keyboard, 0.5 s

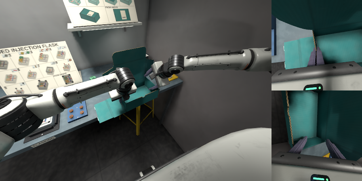R 86 382 482, -31 78 54, -29 -62 73, 87. L -89 435 364, -19 92 35, 87 0 49, 3. Base. Head -22 44. Camera 1253, 0 69 72, 100 0 0

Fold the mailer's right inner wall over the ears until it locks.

R> d1 f18 s2 x1 L> x1
